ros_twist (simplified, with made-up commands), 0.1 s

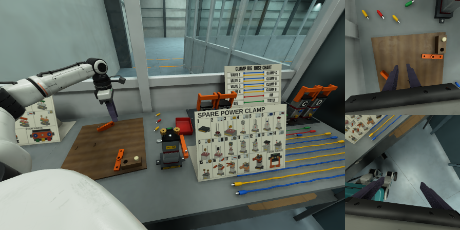R 260 -310 327, 0 0 -100, 0 -100 0, 128. L 378 602 150, 0 -1 -100, -59 -81 1, 29. Base. Head 36 36. Camera 141 51 541, 65 48 -59, 59 -81 0

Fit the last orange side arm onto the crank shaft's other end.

right_twist: {linear: {x: 0.000, y: 0.000, z: 0.000}, angular: {x: 0.00, y: 0.00, z: 0.00}}
right_gripper: {position: 0.128}
left_twist: {linear: {x: -0.023, y: 0.240, z: -0.092}, angular: {x: 0.02, y: 0.00, z: 1.05}}
left_gripper: {position: 0.029}
cmd_vel: {linear: {x: 0.000, y: 0.000}, angular: {z: 0.00}}
head: {pan: 0.00, tilt: 0.00}
